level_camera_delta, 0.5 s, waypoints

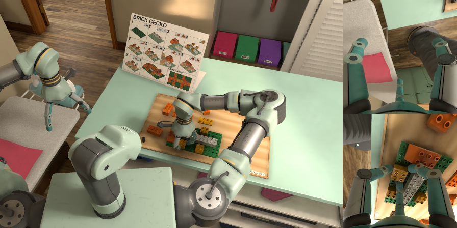R 57 934 643, -2 100 -1, 49 1 87, 40, tips 0 -27 146, 24 15 146, -24 14 146. L -370 735 635, 0 100 0, 100 0 7, 142, tips 0 82 147, 71 -41 147, -71 -41 147. Base. Camera 970, 1 76 65, 100 -2 0

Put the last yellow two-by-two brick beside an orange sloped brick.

R500478502500500499496t500502500i497498500m503499500 L500500500 B500500500
